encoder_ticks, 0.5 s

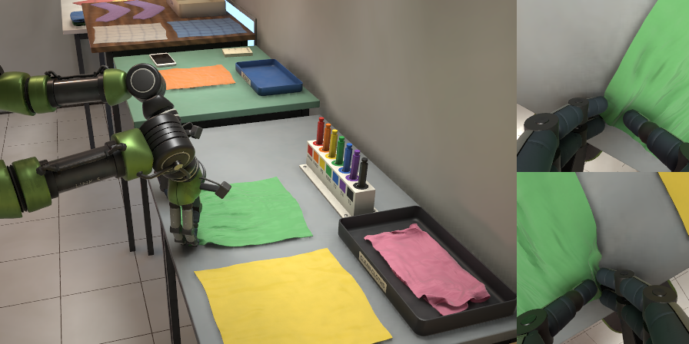R joints -13 -14 108 31 -67 128, 400 -92 19, 1 0 -100, -50 -86 -1, 0, tips 0 -14 147, 12 3 148, -12 3 148. L joints -14 -13 108 30 -68 129, 404 91 18, 0 1 -100, 50 -87 -1, 15, tips 0 28 145, 12 -4 147, -12 -5 148. Torso joints 683. Base. Camera 257 -1022 634, 25 85 -46, 96 -29 0
1900,1889,3282,2397,1281,3505,0,0,-14,147,12,3,148,-12,3,148,1892,1902,3272,2387,1274,3513,15,0,28,145,12,-4,147,-12,-5,148,683,0,0,2048

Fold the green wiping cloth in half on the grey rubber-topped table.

1900,1890,3279,2393,1278,3507,0,0,5,139,12,-10,141,-12,-10,141,1890,1902,3270,2387,1278,3514,0,0,13,142,12,7,142,-12,9,142,682,0,0,2048
